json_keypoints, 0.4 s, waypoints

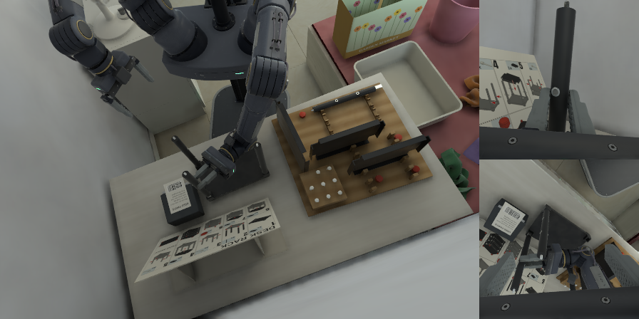R 403 -177 399, 10 24 -97, -92 40 0, 110. L 600 -46 198, 76 -60 26, -62 -79 0, 21. Base. Camera 852 252 1092, -34 -17 -93, -5 98 -17
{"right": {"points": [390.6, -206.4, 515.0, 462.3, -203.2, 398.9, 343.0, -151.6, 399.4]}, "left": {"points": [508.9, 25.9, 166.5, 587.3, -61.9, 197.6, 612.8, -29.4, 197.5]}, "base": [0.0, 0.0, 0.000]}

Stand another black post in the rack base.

{"right": {"points": [390.7, -206.3, 515.0, 462.5, -203.1, 399.0, 343.2, -151.5, 399.4]}, "left": {"points": [508.8, 26.0, 146.1, 593.8, -53.4, 177.0, 606.1, -37.7, 177.0]}}
